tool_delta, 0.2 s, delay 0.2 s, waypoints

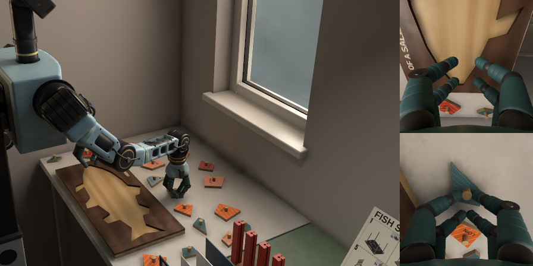R -55 1026 1565, 0 100 0, 92 0 39, 10, tips 19 -13 131, 19 14 131, -19 7 131, -19 -7 131. L -405 968 1681, 0 100 0, -84 0 -55, 23, tips 19 20 131, 19 -20 131, -19 -20 131, -19 19 131. Base. Camera 1872, 1 44 90, 100 -3 0

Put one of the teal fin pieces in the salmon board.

R500500500500500500490t500506499i500492498m500495497r500505497 L499500501501499501499t500499500i500500500m500500500r500500500 B500500500
